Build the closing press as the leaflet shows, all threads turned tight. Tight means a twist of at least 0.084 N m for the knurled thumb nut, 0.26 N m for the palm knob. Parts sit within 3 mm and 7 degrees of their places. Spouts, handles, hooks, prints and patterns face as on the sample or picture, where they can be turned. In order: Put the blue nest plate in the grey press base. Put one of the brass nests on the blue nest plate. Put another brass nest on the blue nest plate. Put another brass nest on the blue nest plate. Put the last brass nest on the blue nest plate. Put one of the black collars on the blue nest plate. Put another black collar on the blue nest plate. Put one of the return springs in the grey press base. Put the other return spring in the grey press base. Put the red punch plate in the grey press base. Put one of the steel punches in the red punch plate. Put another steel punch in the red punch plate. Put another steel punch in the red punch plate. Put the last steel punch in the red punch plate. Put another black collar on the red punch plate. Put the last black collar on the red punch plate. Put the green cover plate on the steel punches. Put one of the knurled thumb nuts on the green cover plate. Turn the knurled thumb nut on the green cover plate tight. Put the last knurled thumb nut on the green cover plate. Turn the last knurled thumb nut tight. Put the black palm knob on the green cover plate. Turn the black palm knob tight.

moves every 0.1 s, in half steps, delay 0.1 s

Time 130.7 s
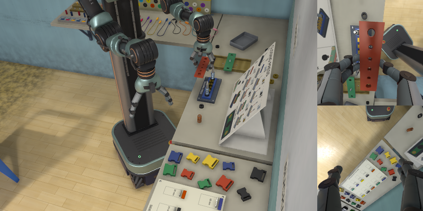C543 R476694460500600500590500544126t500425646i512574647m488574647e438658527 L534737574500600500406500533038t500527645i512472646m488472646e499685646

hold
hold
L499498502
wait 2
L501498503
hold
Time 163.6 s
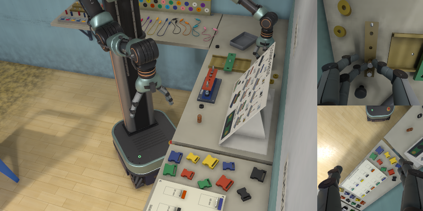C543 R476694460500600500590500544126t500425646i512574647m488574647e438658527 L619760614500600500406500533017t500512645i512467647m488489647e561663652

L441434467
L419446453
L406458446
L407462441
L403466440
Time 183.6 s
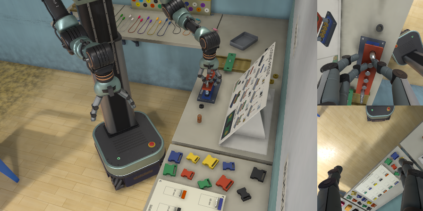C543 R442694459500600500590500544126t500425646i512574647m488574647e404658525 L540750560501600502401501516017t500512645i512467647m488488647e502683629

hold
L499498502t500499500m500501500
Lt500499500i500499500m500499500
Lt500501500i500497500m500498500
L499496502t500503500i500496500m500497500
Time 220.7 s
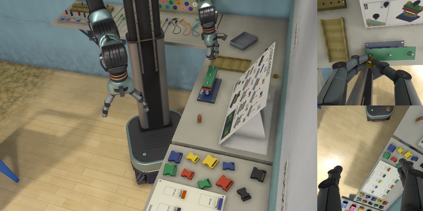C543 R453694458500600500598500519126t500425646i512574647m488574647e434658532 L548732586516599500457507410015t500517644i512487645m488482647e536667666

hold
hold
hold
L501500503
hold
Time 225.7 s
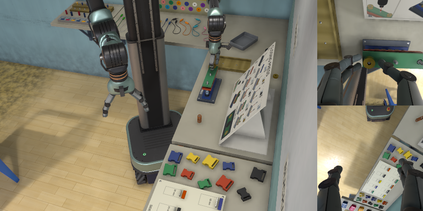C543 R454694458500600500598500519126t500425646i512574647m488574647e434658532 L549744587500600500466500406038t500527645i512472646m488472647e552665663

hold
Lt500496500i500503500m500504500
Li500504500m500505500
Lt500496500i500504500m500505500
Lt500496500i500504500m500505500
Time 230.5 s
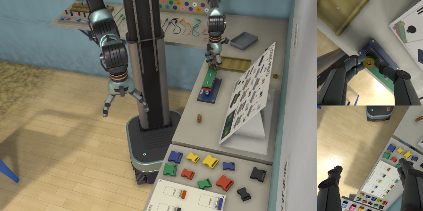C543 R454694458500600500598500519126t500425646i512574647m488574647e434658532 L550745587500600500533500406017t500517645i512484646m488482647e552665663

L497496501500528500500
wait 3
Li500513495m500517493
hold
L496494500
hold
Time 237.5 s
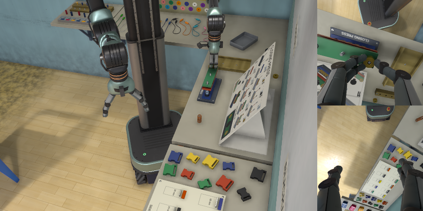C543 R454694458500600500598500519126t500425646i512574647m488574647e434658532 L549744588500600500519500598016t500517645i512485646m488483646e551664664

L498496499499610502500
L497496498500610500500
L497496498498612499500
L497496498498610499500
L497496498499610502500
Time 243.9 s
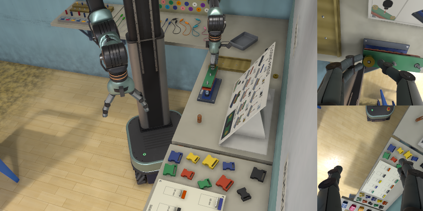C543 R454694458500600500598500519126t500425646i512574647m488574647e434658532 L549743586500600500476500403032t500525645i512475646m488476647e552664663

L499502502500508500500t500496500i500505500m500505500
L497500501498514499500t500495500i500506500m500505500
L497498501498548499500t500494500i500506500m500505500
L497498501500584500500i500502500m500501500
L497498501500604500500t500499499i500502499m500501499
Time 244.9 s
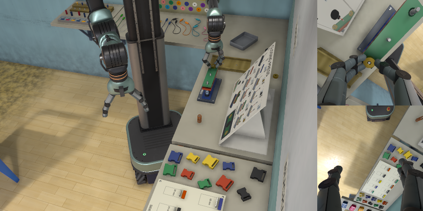C543 R454694458500600500598500519126t500425646i512574647m488574647e434658532 L549744587500600500402500481017t500517645i512484646m488483646e550665663

L498498499499608502500
L498498499498608499500
L498496499498610499500
L498496499500612500500
L498498499499608502500
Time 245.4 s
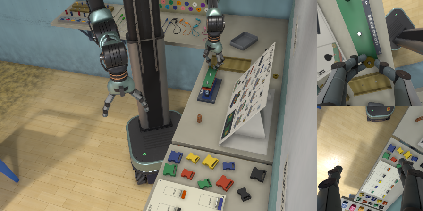C543 R454694458500600500598500519126t500425646i512574647m488574647e434658532 L549745587500600500429500571016t500517645i512484646m488484646e550665664

L498498499499610502500
L498498499499610502500
L498498499500608500500
L498498499498608499500
L498496499498610499500
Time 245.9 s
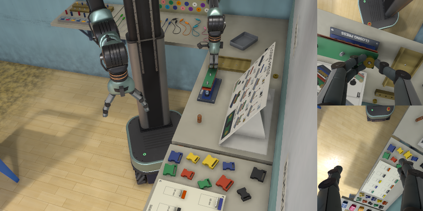C543 R454694458500600500598500519126t500425646i512574647m488574647e434658532 L549745588500600500518500598016t500517645i512484646m488484646e551664664

L498498499500610500500
L498498499500610500500
L498498499499608502500
L498498499500610500500
L497498498500608500500
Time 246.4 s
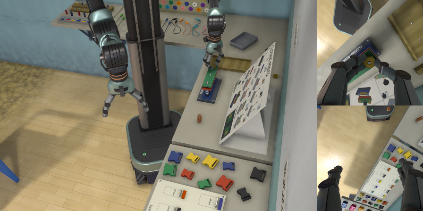C543 R454694458500600500598500519126t500425646i512574647m488574647e434658532 L550745587500600500592500539016t500517645i512484646m488484646e552664664

L497498498500608500500
L498498499500608500500
L497498498500610500500
L497498498500612500500
L497498498500612500500
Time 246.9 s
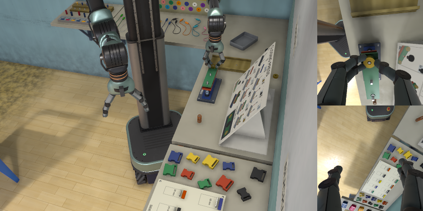C543 R454694458500600500598500519126t500425646i512574647m488574647e434658532 L550745587500600500584500446016t500517645i512484646m488484646e551665663

L497498498499610502500
L498498499499600502500
L497498501500568500500
hold
L497498501498504499500
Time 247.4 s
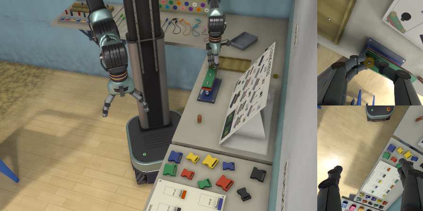C543 R454694458500600500598500519126t500425646i512574647m488574647e434658532 L549745587500600500513501401016t500517645i512484646m488484646e551665663

hold
hold
L497496501500496500500t500485494i500511496m500512496
L497496501500494500500t500495498i500504499m500504499
L497494501500492500500t500501500i500499500m500499500
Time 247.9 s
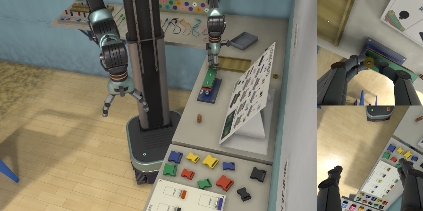C543 R454694458500600500598500519126t500425646i512574647m488574647e434658532 L549745587500600500512500401016t500517645i512484646m488484646e551665663

L497492501500486500500t500502500i500498500m500498500
L499494502500452500500t500503500i500497500m500497500
L499494502500416500500t500504500i500497500m500497500
L498496503500396500500t500505500i500494499m500495499
L498498503500390500500i500494499
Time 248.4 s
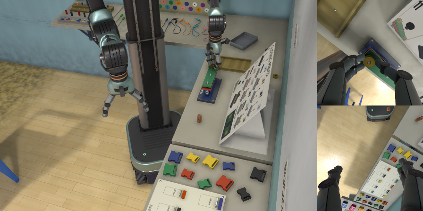C543 R454694458500600500598500519126t500425646i512574647m488574647e434658532 L550744587500600500544500410024t500521645i512480647m488480647e552664663

L498500503501390498500t500503500i500496500m500497500
L498498503501390498500i500499500
L498498503500392500500
L498498503500390500500i500501500
L498500503500390500500
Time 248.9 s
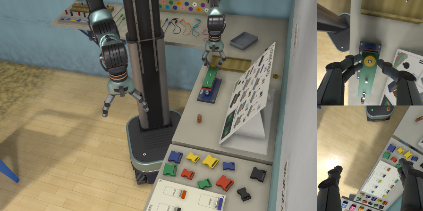C543 R453694458500600500598500519126t500425646i512574647m488574647e434658532 L549744587500600500599500486032t500525645i512475646m488476647e552664664

L498498503500390500500
L498498503500390500500
L497498501500392500500
L497500501500390500500
L497498501500390500500
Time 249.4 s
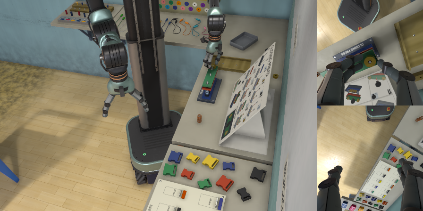C543 R454694458500600500598500519126t500425646i512574647m488574647e434658532 L549744587500600500567500575032t500525645i512476646m488476647e552664664

L497498501500390500500
L497498501500392500500
L497498501501388498500
L497498501501388498500
L497498501500390500500
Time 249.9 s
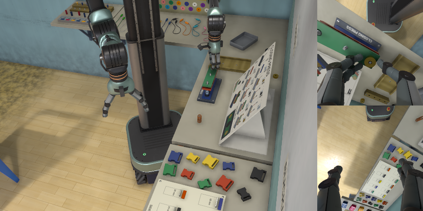C543 R454694458500600500598500519126t500425646i512574647m488574647e434658532 L549744587500600500475500597032t500525645i512476646m488476647e551664664

L499498502500394500500
L499500502500390500500
L500500500500392500500
L498498499500392500500
L500498500501392498500
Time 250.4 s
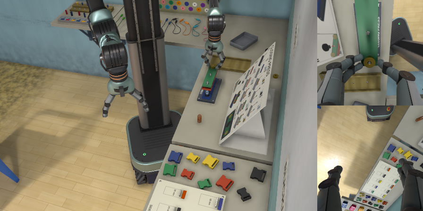C543 R454694458500600500598500519126t500425646i512574647m488574647e434658532 L549744587499600500405499532032t500525645i512476646m488476647e551665664

L500498500501392498500
L499498502498390499500
L499498502498392499500
L499498502500390500500
L500498500500390500500
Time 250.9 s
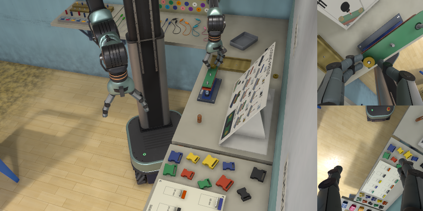C543 R454694458500600500598500519126t500425646i512574647m488574647e434658532 L549744587500600500420500440032t500525645i512476646m488476647e551664664

L502498501500398500500
L501498503500434500500
hold
L497498501500496500500
hold
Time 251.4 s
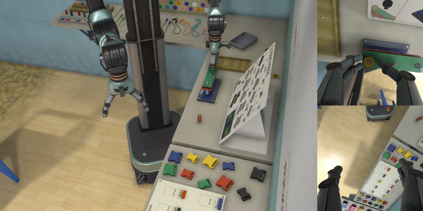C543 R454694458500600500598500519126t500425646i512574647m488574647e434658532 L549744587500600500476500403032t500525645i512476646m488476647e552664664

L497500501t500497500i500504500m500504500
L499502502500504500500t500496500m500505500
L499504502500506500500i500504500m500505500
L499502502500508500500t500496500i500504500m500505500
L499500502500514500500t500496500i500504500m500505500
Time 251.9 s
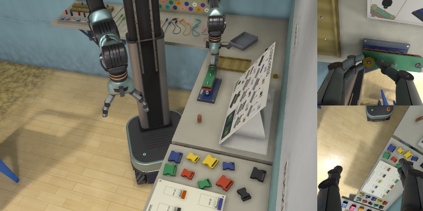C543 R454694458500600500598500519126t500425646i512574647m488574647e434658532 L549744586500600500474500403025t500522645i512479646m488479647e552665663

L497498501500548500500t500496500i500504500m500501500
L497498501500584500500t500499501i500499500m500499500
L497500501498602499500t500494498i500505498m500506498
L497500501498608499500t500486494i500512496m500513495
L499500502500610500500t500480490i500517493m500518493
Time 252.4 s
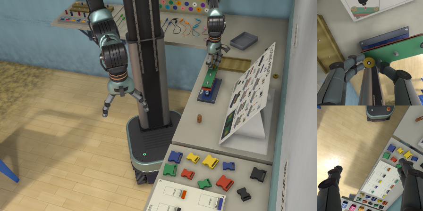C543 R454694458500600500598500519126t500425646i512574647m488574647e434658532 L549745587500600500430500429021t500519646i512480647m488481647e551665663

L499498502500610500500t500481491i500516494
L499498502500608500500m500517494
L499498502500610500500i500514495
L499498502500610500500
L500498500499608502500t500481491
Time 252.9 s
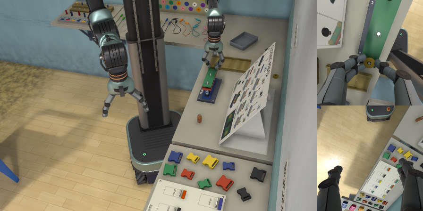C543 R453694458500600500598500519126t500425646i512574647m488574647e434658532 L549745587500600501402500520017t500517645i512484645m488483646e550665663

L500498500499608502500
L500498500498610499500
L498498499498610499500
L498498499500610500500
L500498500499610502500
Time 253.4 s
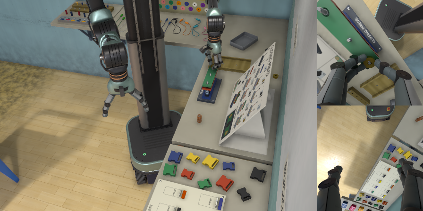C543 R454694458500600500598500519126t500425646i512574647m488574647e434658532 L549745587500600500461500592016t500518645i512484645m488484646e550665664

L500498500499612502500
L498498499500610500500
L498498499500610500500
L498498499500608500500
L498498499499610502500
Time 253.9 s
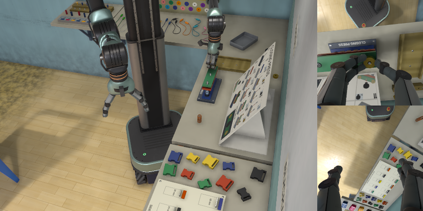C543 R454694458500600500598500519126t500425646i512574647m488574647e434658532 L549745588500600500555500584016t500518645i512484645m488484646e551665664

L498498499499608502500
L498498499498610499500
L498498499498610499500
L498498499500608500500
L499498497500610500500
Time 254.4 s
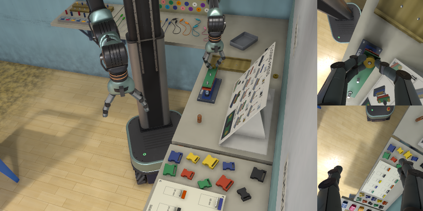C543 R454694458500600500598500519126t500425646i512574647m488574647e434658532 L550745587500600500600500502016t500518645i512484645m488484646e551664664

L497498498500612500500
L497498498500612500500
L497498498500610500500
L497498498500610500500
L497498498500602500500
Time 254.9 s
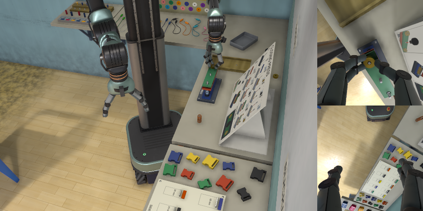C543 R454694458500600500598500519126t500425646i512574647m488574647e434658532 L550745587500600500557500418016t500518644i512484646m488484646e551665663

L498498499499566502500
L497498501
L497498501498504499500
hold
hold
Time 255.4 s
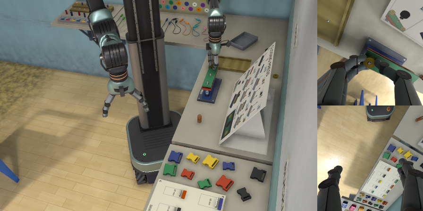C543 R454694458500600500598500519126t500425646i512574647m488574647e434658532 L550745587500600500512500401016t500517644i512484646m488484646e551665663

L497496501500498500500t500485494i500510497m500512496
L497496501500494500500t500495498i500503499m500504499
L497494501500492500500t500501500i500499500m500499500
L497492501500486500500t500502500i500498500m500498500
L497494501500452500500t500503500i500497500m500497500
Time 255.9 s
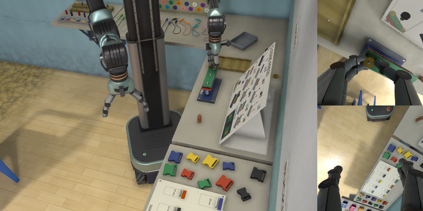C543 R454694458500600500598500519126t500425646i512574647m488574647e434658532 L550745587500600500515500401019t500519645i512482646m488482647e551665663

L499496502500414500500t500504500i500497500m500497500
L498496503500394500500t500505500i500496499m500495499
L498498503500392500500i500496500m500496500
L498498503500390500500t500502501
L498500503501390498500
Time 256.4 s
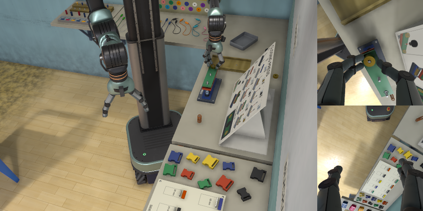C543 R453694458500600500598500519126t500425646i512574647m488574647e434658532 L549744587499600500576500435029t500524645i512477646m488477646e552664663

L498498503501390498500
L498498503500390500500t500501500
L498498503500390500500
L499500502500392500500
L499498502500390500500
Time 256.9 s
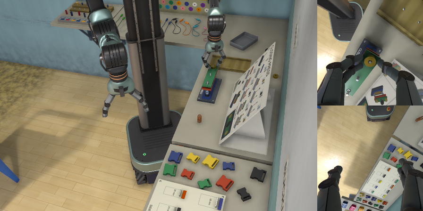C543 R453694458500600500598500519126t500425646i512574647m488574647e434658532 L549744587500600500596500527032t500525646i512476646m488476647e552664664

L497498501500388500500
L496498503500390500500
L496498503500398500500
L499498502500436500500
hold
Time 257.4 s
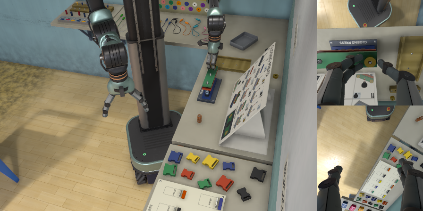C543 R454694458500600500598500519126t500425646i512574647m488574647e434658532 L549744587499600500533500595032t500526645i512476646m488476647e552664664

hold
hold
L497502501501502498500t500495500i500505500m500505500
L497504501501506498500
L498502503500508500500t500495500m500505500
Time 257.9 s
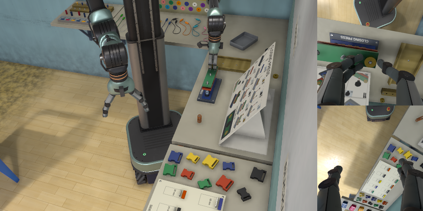C543 R454694458500600500598500519126t500425646i512574647m488574647e434658532 L549745587500600500522500597029t500524645i512477646m488478647e551665664

L498500503500514500500t500501500i500505500m500506500
L499500502498548499500t500501500i500505500m500505500
L500500500498586499500m500506500
L499498502500604500500i500505500m500501500
L499498502502608501500t500499500i500501500m500501500
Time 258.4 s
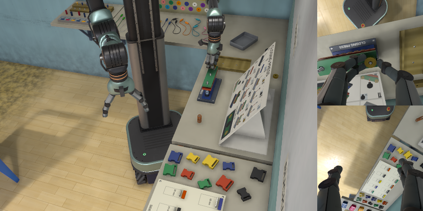C543 R454694458500600500598500519126t500425646i512574647m488574647e434658532 L549745587500600500562500579022t500523646i512483647m488485647e550665664

L501498503500610500500t500491497i500506497m500506497
L501500503500610500500t500483494i500512495m500512495
L501500503500610500500t500479491i500516493m500516493
L502498501500610500500m500516493
L500498500500610500500i500517493m500517493
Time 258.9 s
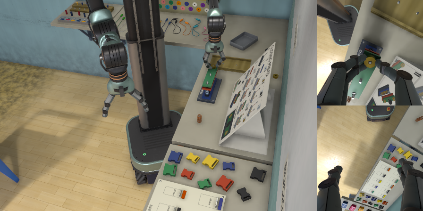C543 R453694458500600500598500519126t500425646i512574647m488574647e434658532 L549745587500600500600500493016t500519644i512484646m488486646e551665664

L500498500500608500500
L500498500498596499500
L500498500498580499500
L500496500498560499500
L501496498500546500500
